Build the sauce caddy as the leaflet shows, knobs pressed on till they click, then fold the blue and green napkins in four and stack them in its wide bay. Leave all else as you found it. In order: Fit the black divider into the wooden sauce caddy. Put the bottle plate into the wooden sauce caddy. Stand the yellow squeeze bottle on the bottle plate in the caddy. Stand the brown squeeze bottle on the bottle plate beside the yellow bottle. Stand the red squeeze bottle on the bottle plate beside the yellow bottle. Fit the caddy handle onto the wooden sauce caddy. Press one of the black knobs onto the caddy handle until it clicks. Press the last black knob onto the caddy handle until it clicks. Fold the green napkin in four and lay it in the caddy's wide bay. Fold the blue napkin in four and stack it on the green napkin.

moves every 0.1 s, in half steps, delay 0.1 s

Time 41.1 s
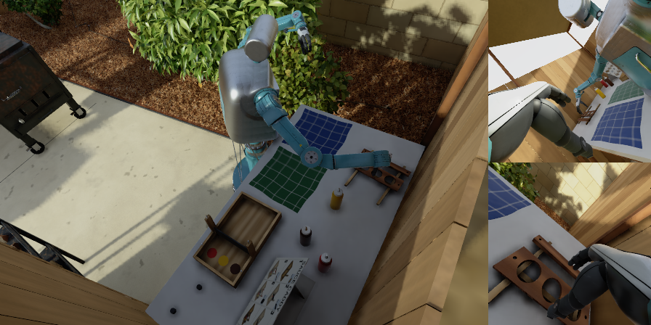C553 R620813453500600500568500574086t515496625i522597626m504597626e537768445 L552760628512577437485564575090t515506625i521401625m504401625e480759690

R502538500
R500550500
R500552500
R500544500
R500528500
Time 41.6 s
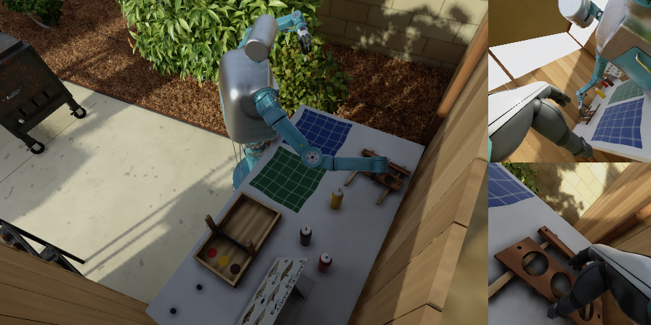C553 R620824453500600500568500574086t515496625i522597626m504598626e537772448 L552760628512577437485564575090t515506625i521401625m504401625e480759690

R500512500
hold
hold
Rt500504500i500495500m500495500
Rt500509500i500489500m500489500
Rt500510500i500489500m500489500
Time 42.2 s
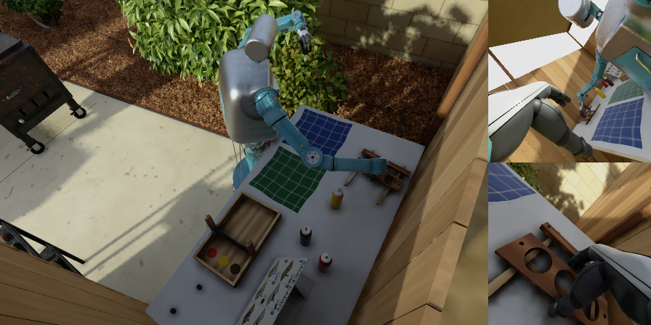C553 R620826453500600500568500574076t515501625i521591626m504592626e538772448 L552760628512577437485564575090t515506625i521401625m504401625e480759690

Rt500509500i500489500m500488500
Rt500498500i499500500m500500499
Rt500505500i499498500m500500499
Rt500514500i500494500m500499499
Rt501519500i500490500m500495500
R500488500t501516500
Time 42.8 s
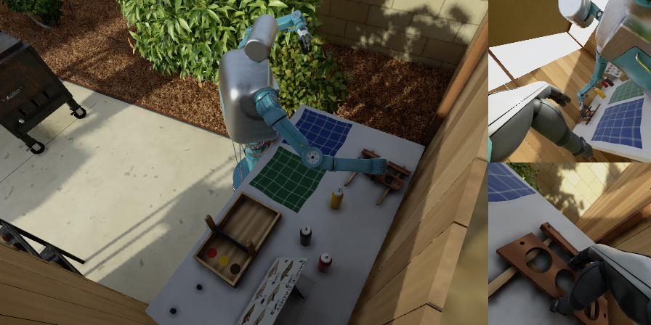C553 R620826453500600500568500574068t515505625i521587626m504588625e538772448 L552760628512577437485564575090t515506625i521401625m504401625e480759690

R500464500t501517499i500488499m500493499
R500444500m500493499
R500440500
R500454500m500494500
R500476500
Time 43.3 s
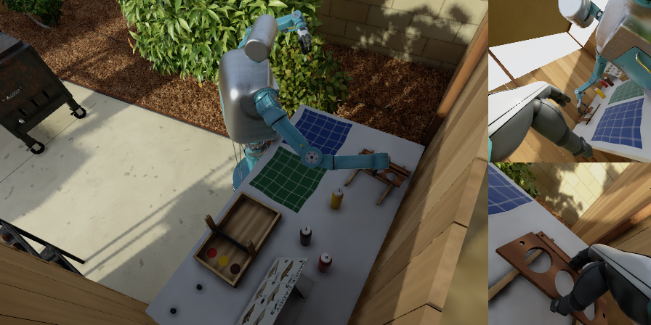C553 R620814453500600500568500574067t515504624i521586625m504587625e537769445 L552760628512577437485564575090t515506625i521401625m504401625e480759690

hold
hold
hold
R498476506
R491448513502502498500e485482479
R476424532504504496500e462474461
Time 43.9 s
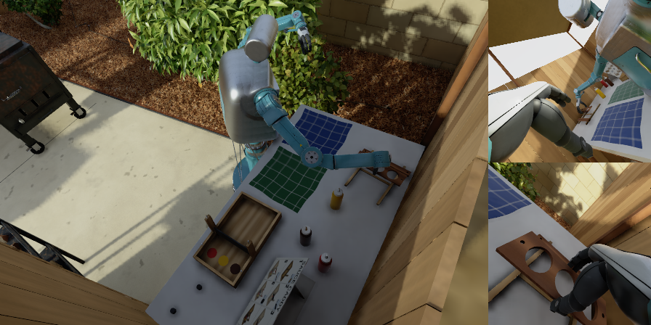C553 R620810454500600500568500573067t515504624i522586625m504587625e535767443 L552760628512577437485564575090t515506625i521401625m504401625e480759690

R458414553507504492500e449474455
R452406567509504491500
R447402571511504491500
R447400573512504493500
R447400573511506493500
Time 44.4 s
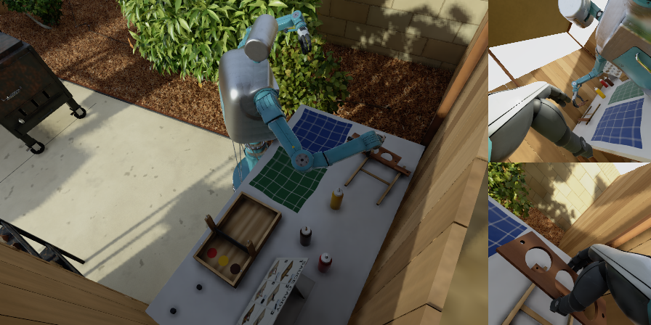C553 R609786469508600506570490570067t515504624i522586625m504587625e522757432 L552760628512577437485564575090t515506625i521401625m504401625e480759690

R449400571511506491500
R449402571511504491500
R449404569511504493500
R452410565511504493500
R462426554509504493500
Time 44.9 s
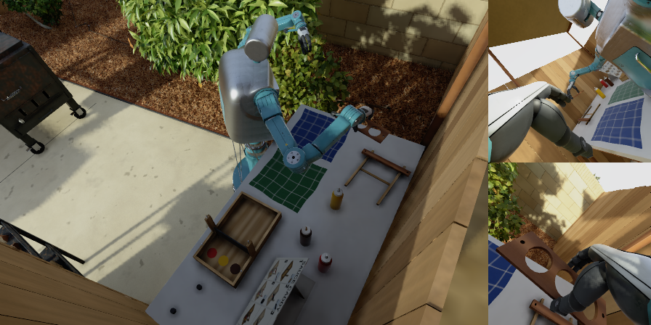C553 R596761489516598513573479566067t515504624i522586625m504587625e517746428 L552760628512577437485564575090t515506625i521401625m504401625e480759690

R473448538506502494500
R487472519
R496490506
hold
hold
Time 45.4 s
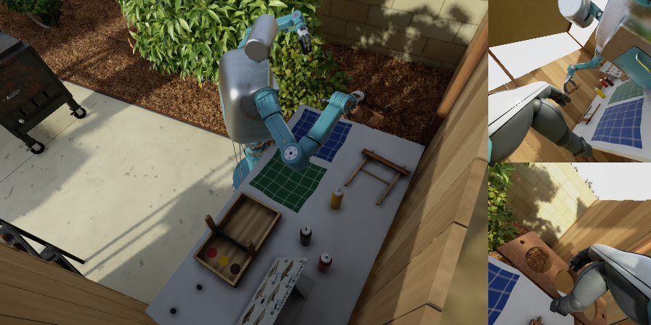C553 R591751495520597517573474564067t515504624i522586625m504587625e517741427 L552760628512577437485564575090t515506625i521401625m504401625e480759690

hold
B500498498
B499494492
B497489484
B496483476
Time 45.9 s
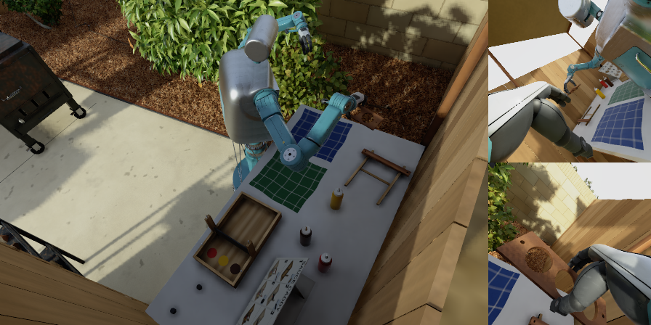C553 R590751490520597516574474562067t515504624i522586625m504587625e514741424 L554760624511577437487564576090t515506625i521401625m504401625e483759687

B494477468
B493472460
B492467452
B490462446
B488458440
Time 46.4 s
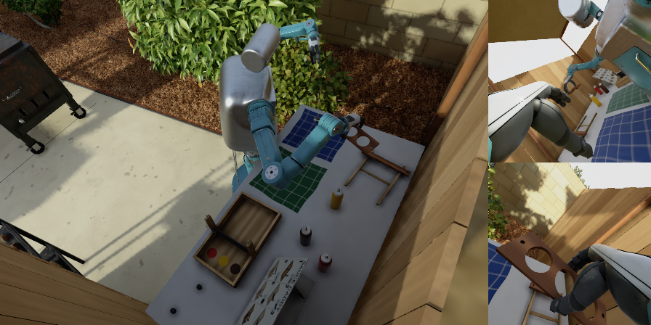C553 R576751454522597513583474549067t515504624i522586625m504587625e490741401 L562760592500577436500564577090t515506625i521401625m504401625e502759665

B487454435
B487451430
B486448426
B485447423
B484445421
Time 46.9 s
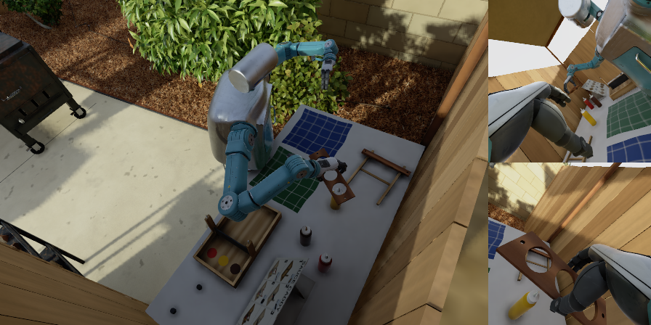C553 R540751399525597507593474525067t515504624i522586625m504587625e443742371 L564760536483577438520564574090t515506625i521401625m504401625e527759623

B483444419
B483443419
B484444419
B484445420
B484446422
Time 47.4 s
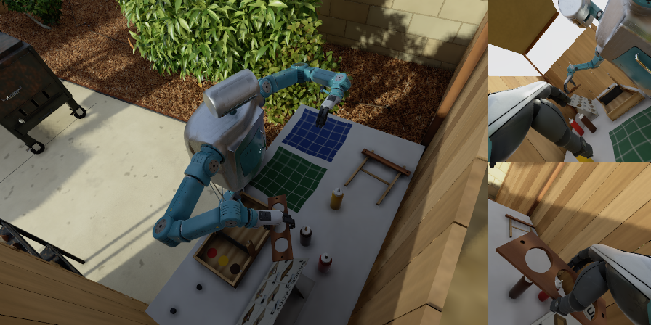C553 R483751352526597499596474495067t515504624i522586625m504587625e382742355 L548760474465577447542564564090t515506625i521401625m504401625e539759569

B485448426
B486451430
B488454434
B489458439
B490462445
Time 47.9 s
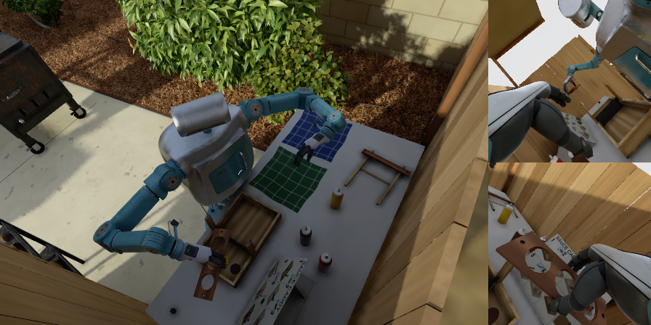C553 R425751327525597492592474470067t515504624i522586625m504587625e328742357 L519760428452577458558564551090t515506625i521401625m504401625e536759522

B491466451
B493471459
B494477467
B496482474
B497488482
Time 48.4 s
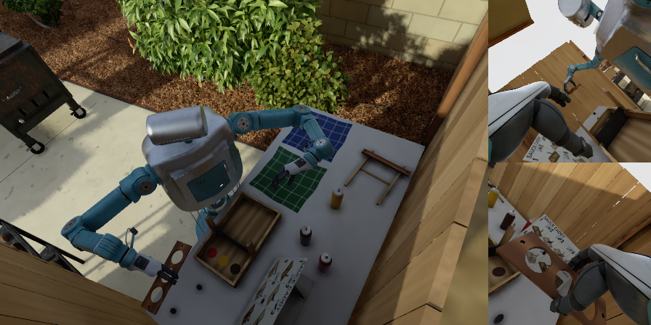C553 R390751320523597488586474457067t515504624i522586625m504587625e299742364 L498760406446577465565564542090t515506625i521401625m504401625e529759496

B499494491
hold
hold
hold
hold
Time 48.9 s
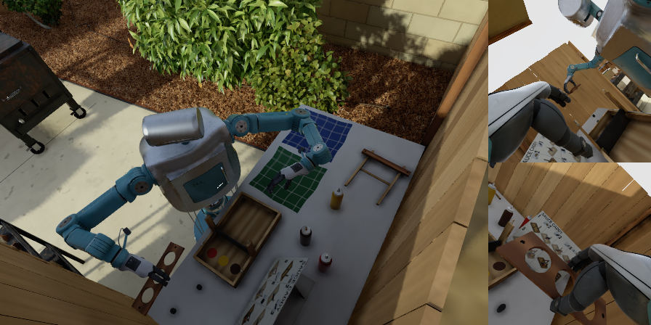C553 R387751320523597488586474455067t515504624i522586625m504587625e296741365 L497760404446577466565564541090t515506625i521401625m504401625e528759494

hold
hold
R515518511500486502500e500496498
R530538524498470506500e513522485
R548560539495452510500
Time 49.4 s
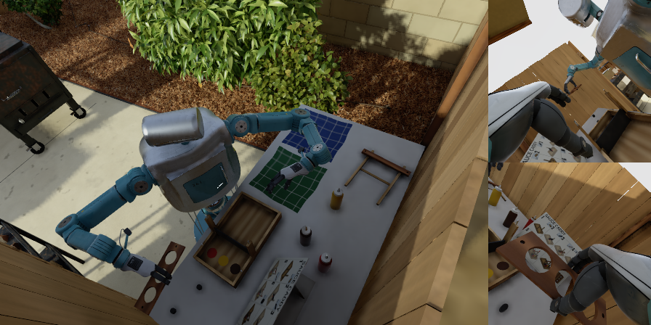C553 R389755322522597490590476464067t515504624i522586625m504587625e297743364 L496760404446577466565564541090t515506625i521401625m504401625e528759494

R563576550495438512500
R572588557495430512500
R574588559495426512500
R574590561495426514500
R574590561495428514500
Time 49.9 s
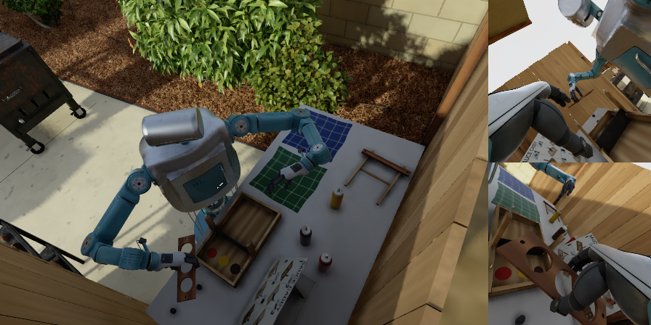C553 R407778337515599497596486525067t515504624i522586625m504587625e318765352 L496760404446577466565564541090t515506625i521401625m504401625e528759494

R574590561495428514500
R574590559495428514500
R569590555495432512500
R559588548495442510500
R538578533498464506500
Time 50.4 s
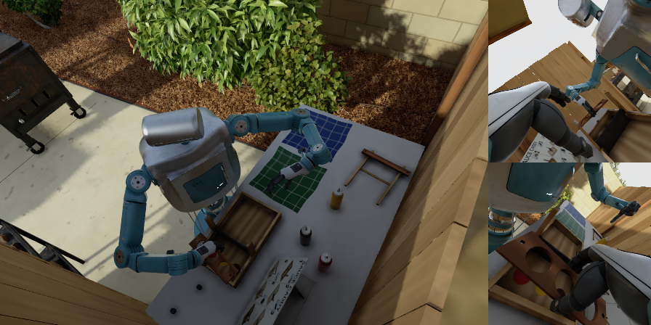C553 R425802352504600499563498577067t515504624i522586625m504587625e346777348 L496760404446577466565564541090t515506625i521401625m504401625e528759494

R517562515498484502500
R504536504
R500512500500498500500
R500500500500500500500
R500498500
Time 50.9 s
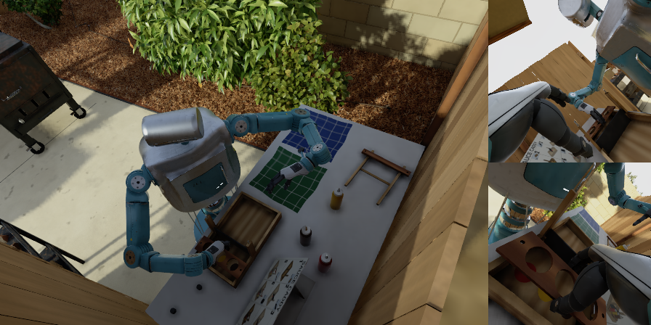C553 R427810354503600499557499582067t515504624i522586625m504587625e349780349 L496760404446577466565564541090t515506625i521401625m504401625e528759494

hold
R498502500
R498506500
R498510502498500500500
hold
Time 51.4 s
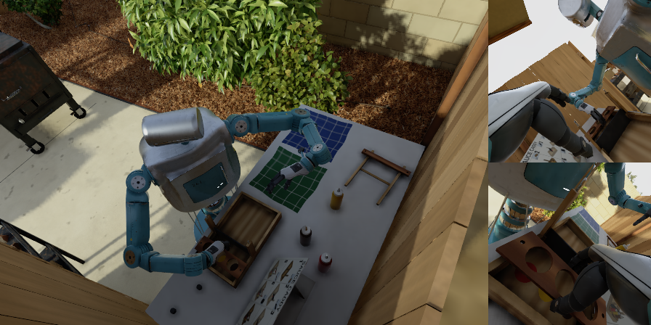C553 R427812354503600498557500582067t515504624i522586625m504587625e348780350 L496760404446577466565564541090t515506625i521401625m504401625e528759494

hold
R500504500
R500508500
R500512500
R500512500
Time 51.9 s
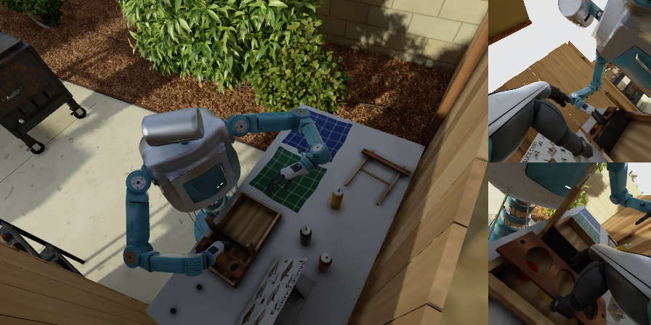C553 R427813354503600498557500582067t515504624i522586625m504587625e348781350 L496760404446577466565564541090t515506625i521401625m504401625e528759494

R500512500
R500512500
R500512500
R500508500
hold
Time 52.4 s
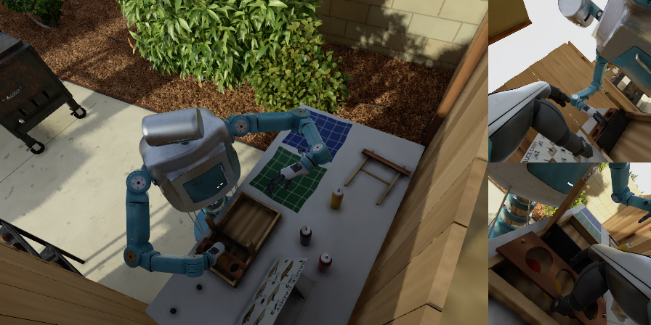C553 R427816354503600498557500582067t515504624i522586625m504586625e348782351 L496760404446577466565564541090t515506625i521401625m504401625e528759494

R500504500
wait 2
R500502500t501513500i499493500m500496499 L522504503506490496500i500501500m500501500
Rt500504500i500498500m500499500 L548510509514476493500t500498500i500502500m500502500
Rt500499500i500501500m500501500 L573516515523462491500t500497501i500503501
Rt500499500i500501500m500501500 L593522516527452488500t500499500i500502500m500503500
Rt500498500i500502500m500502500 L605524517531446486500t500498500i500502500m500501500
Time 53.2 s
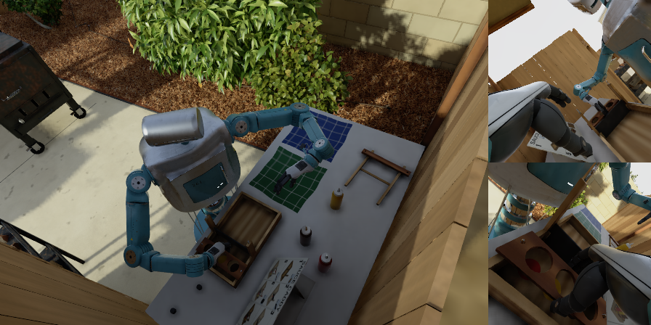C553 R427816354503600498557500582070t515502624i521587625m504587625e348782351 L508763406457583466558555560086t515504625i521403626m504402625e527749503

R500496500t500498500i500502500m500503500 L611526517533442484500t500493501i500504501m500503501
R500478500t500495500i500507500m500506500 L613526517535442484500t500498500i500501500
R500458500t500497500 L613526517535442484500m500501500
R500450500t500499500 L613528515535442484500t500496500i500503500m500502500
R500452500t500501500 L613528515535442484500t500499499i500502499m500503499
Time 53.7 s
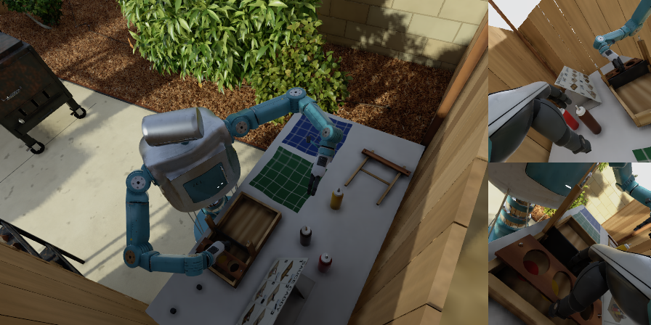C553 R427811354503600498557500582081t515498624i521594625m504593625e348779349 L539770411484596479522524595080t515500625i521406626m504405625e526741507

R500470498 L607530513533444484500t500499499m500503500
L595536512529450486500t500502500i500499500m500501500
R500498500 L564542506519466489500t500494500i500504500m500503500
L532544502511484493500t500499500i500501500m500501500
L510530501
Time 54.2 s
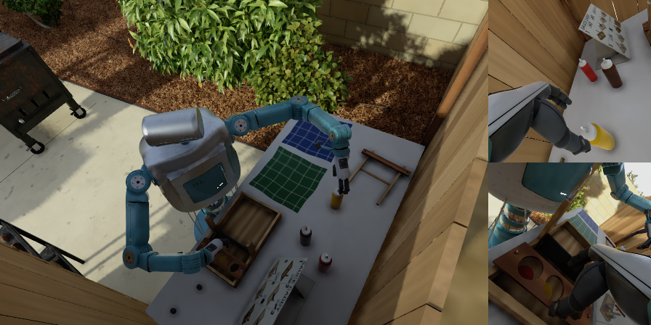C553 R427805354503600498557500582081t515499624i521595625m504594625e349778348 L562780415499600499483501598071t515496625i521410625m504409625e528748501

Li500498500m500499500
L498502500500500500500
hold
hold
L500524498
L500552498
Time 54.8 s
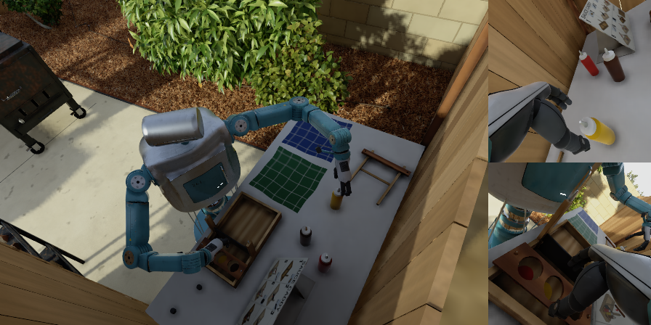C553 R427805354503600498557500582081t515499624i521595625m504594625e349778348 L563783415500600500482500598074t515498625i521409625m504409625e528748501

L500574498
L500582498
L500574498
L500558500
L500532500e500500500
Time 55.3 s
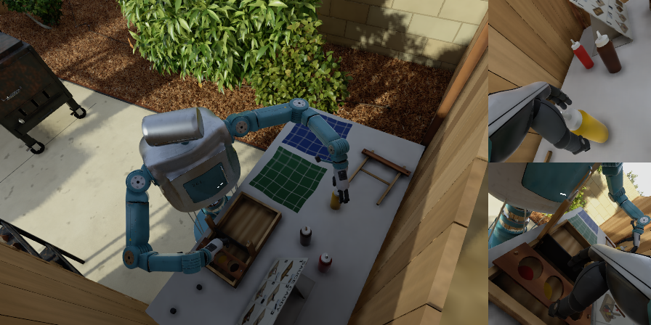C553 R427805354503600498557500582081t515499624i521595625m504594625e349778348 L563802415500600500482500598074t515498625i521409625m504409625e527753502

Le500494502
hold
hold
hold
Lt500495500i500506500m500506500
Lt500490500i500511500m500511500
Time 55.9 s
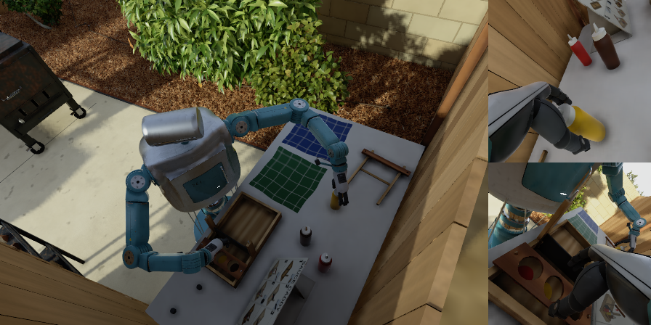C553 R427805354503600498557500582081t515499624i521595625m504594625e349778348 L563804415500600500482500598073t515498625i521409625m504409625e527752502

Lt500489500i500512500m500512500
Lt500490500i500512500m500512500
Lt500490500i500512500m500512500
Lt500491500i500505500m500505500
Lt500497499m500500499
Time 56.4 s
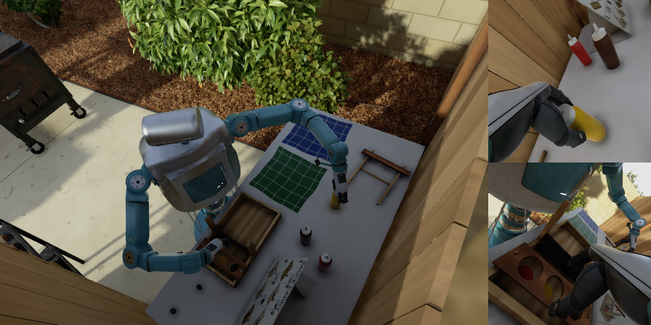C553 R427805354503600498557500582081t515499624i521595625m504594625e349778348 L563804415500600500482500598045t515485625i521425626m504426626e527752502

Lt501486497i499509498m500503498
Lt502476495i499517496m500508498
Lt502473494i499519495m500509498
L500486500t502471493i499521495m500511498
L500462500
L500442500
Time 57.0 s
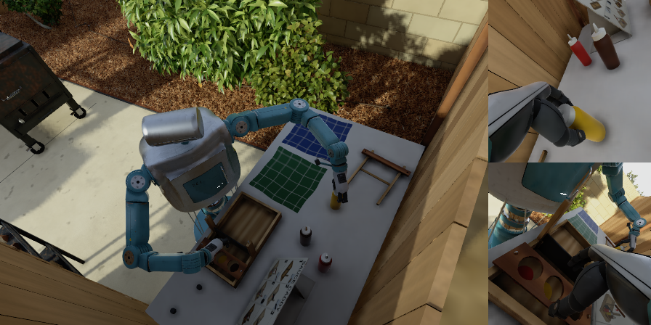C553 R427805354503600498557500582081t515499624i521595625m504594625e349778348 L563803415500600500482500598042t515484624i521426625m504427625e527751502

L500436500t502470493m501510497
L500450500
L500476500
hold
hold
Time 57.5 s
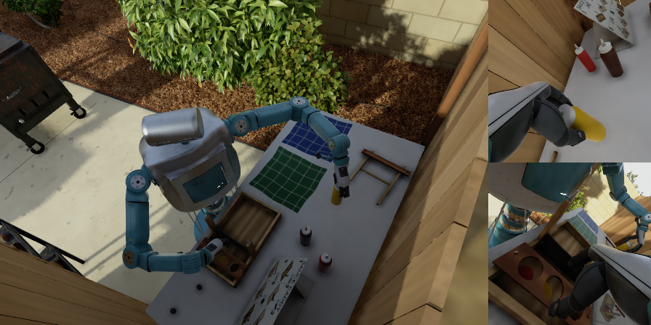C553 R427805354503600498557500582081t515499624i521595625m504594625e349778348 L563792415500600500482500598042t515484624i521426625m504427625e527749502

R498476498500504498500 L500474500
R493450491502512496500 L496444498
R481426477504532494500 L478416495
R472410464507554490500 L455406489500502500500
R465400456507566486500 L423422481500504500500
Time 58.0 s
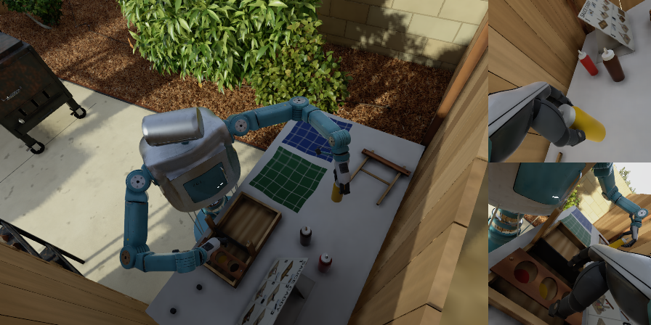C553 R425794351506600499570497571081t515499624i521595625m504594625e342773347 L560779414500600500482500598042t515484624i521426625m504427625e528746501

R463398453509570485500 L396450473500506500500
R463398453509572485500 L378478470502506500500
R463398453509572485500 L374494468500506500500
R463400455509570485500 L374500468500506502500
R467406460509566487500 L374500468500508502500
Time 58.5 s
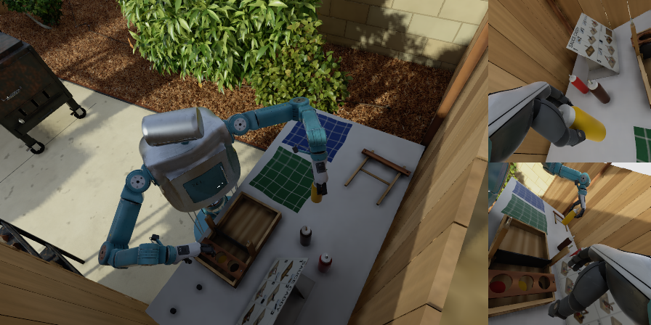C553 R415766339519598498597481514081t515499624i521595625m504594625e325763347 L531770407501600500487500599042t515484624i521426625m504427625e529748497

R474424466507552488500 L374498468500508502500
R480446475505538492500 L374498466500506502500
R489470487502522496500 L374498462500506502500
R496490496 L376498458500508500500
L379498452500508500500
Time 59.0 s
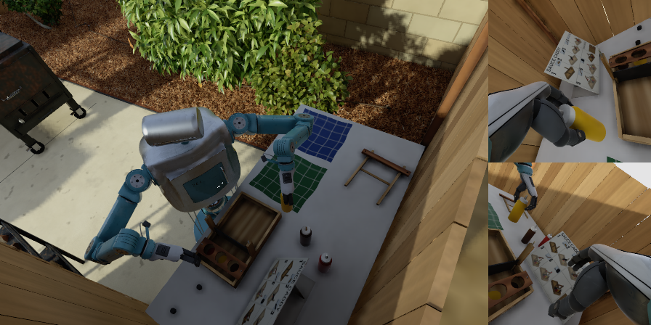C553 R410751332525597494594474477081t515499624i521595625m504594625e321757347 L498770398500600500493500600042t515484624i521426625m504427625e530758472

L381498446500508502500
L382498442500508502500e461502363
L384498438500506500500e458478373
L388498433500506500500e448472380
L392498429500508502500e435480390
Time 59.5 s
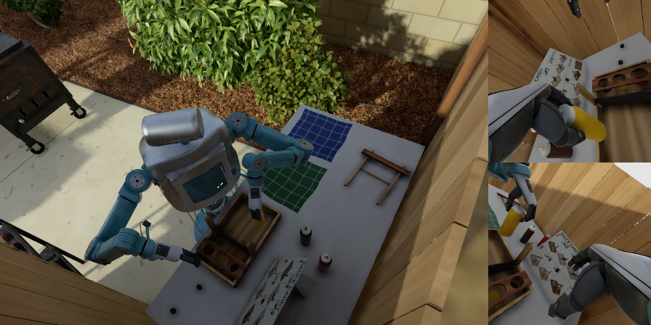C553 R410751332525597494594474478081t515499624i521595625m504594625e321757347 L467770382500600501499499600042t515484624i521426625m504427625e520756437

L393498425500508502500e424486399
L395500421498506502500e420480409
L395502421498506500500e429454423
L401512423498508502500e436446438
L418538434498506502500e441480456
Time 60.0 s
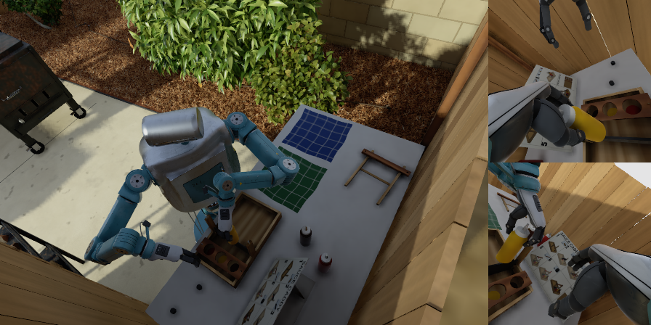C553 R410751332525597494594474478081t515499624i521595625m504594625e321757347 L438771362501600501505499600042t515484624i521426625m504427625e500747414

L437566450498504502500e450522473
R500500500 L464572472e473536490
L487560489
L500534498
hold
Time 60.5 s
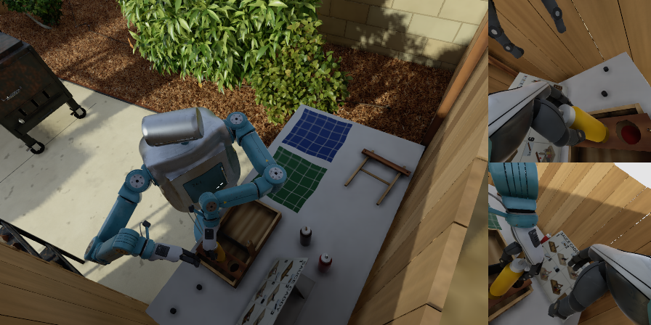C553 R410751332525597494594474478081t515499624i521595625m504594625e321757347 L427786354500600501508499600042t515484624i521426625m504427625e493753411

L502500500
hold
hold
hold
L500510500
L500520500502500498500
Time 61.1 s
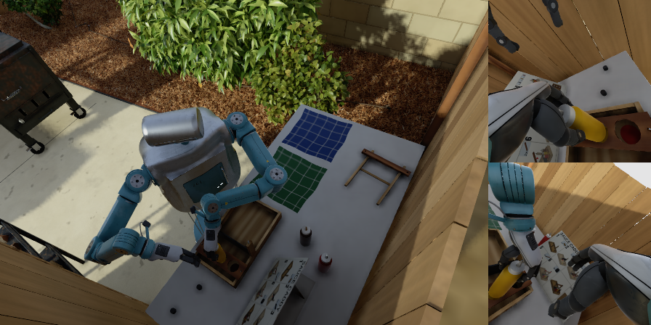C553 R410751332525597494594474478081t515499624i521595625m504594625e321757347 L427787354500600500508500600042t515484624i521426625m504427625e493754411

L500528500
L500532500
L500538502
L500542502
L500542500
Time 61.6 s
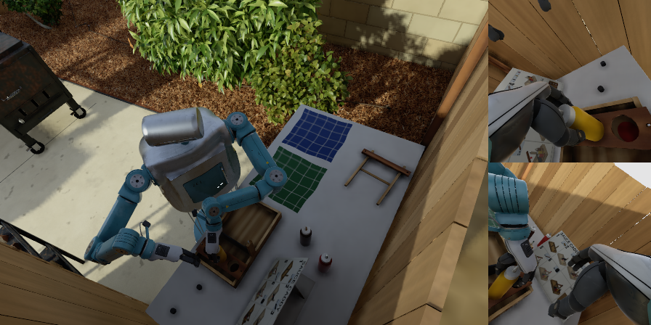C553 R410751332525597494594474478081t515499624i521595625m504594625e321757347 L427795354501600501508499600042t515484624i521426625m504427625e493759412

L500538500
L500524500
hold
hold
hold
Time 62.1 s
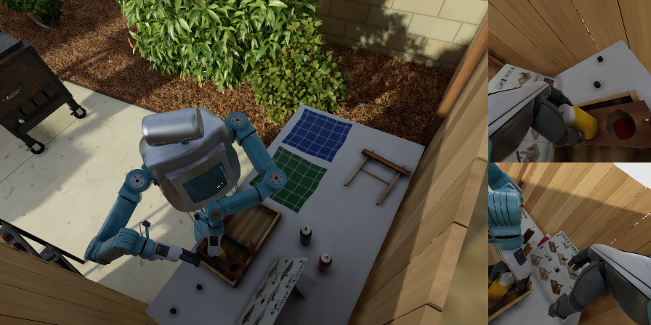C553 R410751332525597494594474478081t515499624i521595625m504594625e321757347 L427802354501600501508499600043t515485625i521426625m504427625e493762413

Lt501484498i500510498m500505499
Lt500499500i500501500m500501500
L500500500t500501500i500499500m500499500
Lt500501500i500498500m500498500
Lt500501500i500498500m500497500
L500496500t500502500i500497500m500497500
L500476500t500507500i500492500m500491500
L500452500t500506500i500492500m500491500
L500426500t500503500e503456486
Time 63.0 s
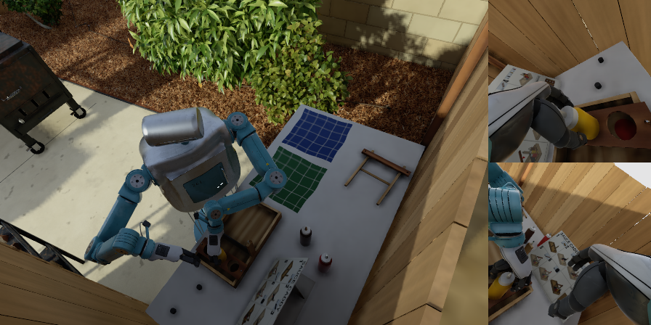C553 R410751332525597494594474478081t515499624i521595625m504594625e321757347 L427797354501600501508499600059t515492625i521418626m504418625e493759413

L500408500t500499500e501444484
L500396500e497440484
L506396500t500499500i500499500e499442488
L538412506500498500500
L575436515500494500500t500501500i500498500m500498500
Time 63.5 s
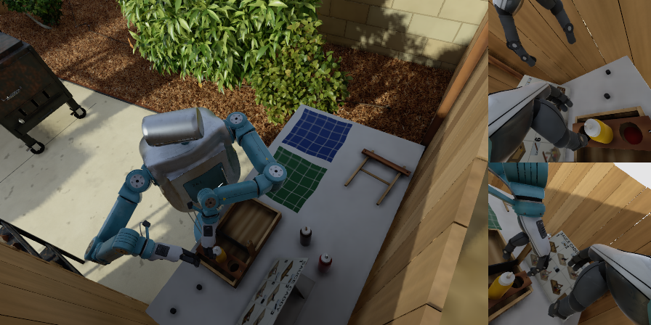C553 R410751332525597494594474478081t515499624i521595625m504594625e321757347 L430772354501600501507499600061t515491625i521415626m504415625e495745410

L605466521500492500500
L617490524500490500500t500502500i500498500
L621500524500490500500
L621500524500490500500t500502500i500498500m500498500
L623500524500490500500i500499500e567502581
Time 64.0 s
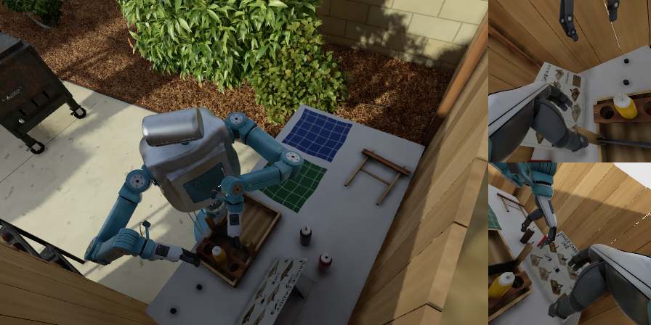C553 R410751332525597494594474478081t515499624i521595625m504594625e321757347 L460767360500600500499500600065t515493625i521413626m504413625e514746426

L623502524502490500500t500502500i500498500
L621500524502490500500i500499500
L621502524500490500500t500502500i500498500m500498500
L621500524500490498500
L623502524500490498500t500502500i500498500m500498500
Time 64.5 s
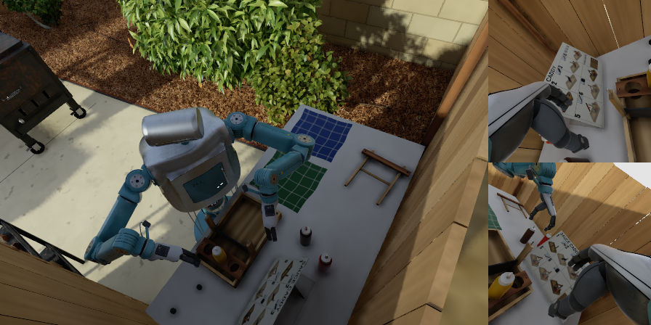C553 R410751332525597494594474478081t515499624i521595625m504594625e321757347 L492768367500600500490500599070t515496625i521410626m504410625e527747447

L621502524500490500500
L617510524500490500500t500502500
L599538521500492500500
L575562515500494500500e507516549
L542568509
